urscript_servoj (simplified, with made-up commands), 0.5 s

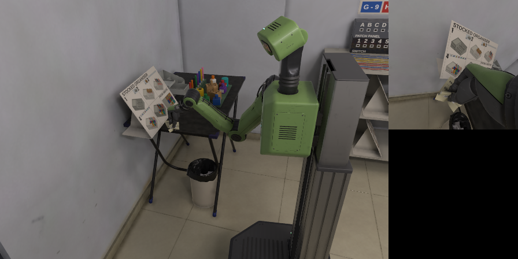R joints 25 20 112 -99 41, 569 -304 829, 17 6 -98, 76 -64 9, 0, tips 14 39 125, 23 48 125, 6 49 126, -10 43 56. Torso joints 558. Base. Camera 151 976 1628, 20 -83 -53, -98 -19 -6
servoj([0.4365, 0.3557, 1.9629, -1.7318, 0.7092])
rq_move(255)
set_thumb([0.014, 0.039, 0.125])
set_index([0.023, 0.048, 0.125])
set_middle([0.006, 0.049, 0.126])
set_ring([-0.010, 0.043, 0.056])
set_torso([0.558])
set_base([0.000, 0.000, 0.0000])

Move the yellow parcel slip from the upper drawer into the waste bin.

servoj([0.4423, 0.3565, 1.9662, -1.7416, 0.7075])
set_thumb([0.017, 0.064, 0.115])
set_index([0.020, 0.038, 0.120])
set_middle([0.005, 0.038, 0.120])
set_ring([-0.010, 0.042, 0.056])
set_torso([0.506])
set_base([0.000, 0.000, -0.0006])
